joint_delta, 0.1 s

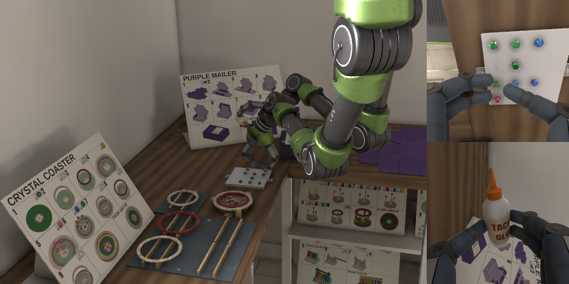R joints 37 2 108 31 -88 -56, 579 -382 932, 90 38 -21, 18 12 98, 26, tips 0 -22 145, 12 21 146, -12 22 146. L joints -54 24 79 -30 -78 -129, 456 -213 827, -2 1 -100, 100 -6 -2, 12, tips 0 15 129, 12 -14 131, -12 -14 130. Torso joints 598. Base. Camera -30 1235 1546, 38 -84 -38, -92 -39 -5

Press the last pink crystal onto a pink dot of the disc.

R500500500500500500485t500508498i500495499m500492498 L474549421479520542501t500500501i500500500m500501500
